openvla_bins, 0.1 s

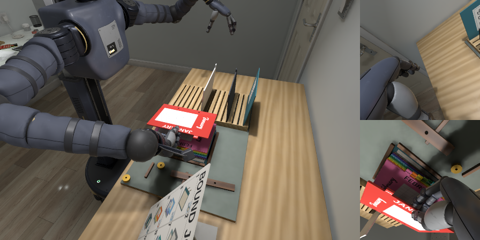R -13 35 658, 32 -55 77, -5 80 59, 0, tips 16 40 124, 27 52 125, 5 53 124, -10 40 59, -19 35 60. L 196 -433 998, 2 76 65, -96 -18 23, 96, tips 15 12 123, 21 -106 124, 4 -106 125, -12 -107 122, -28 -104 102. Base. Camera 578, -2 -76 -65

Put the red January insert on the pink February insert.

128 130 130 128 128 128 0 128 128 128 128 128 128 128 128 128 128 128 128 128 128 128 128 128 128 128 128 128 255 128 128 128 128 128 128 128 128 128 128 128 128 128 128 128 128 128 128
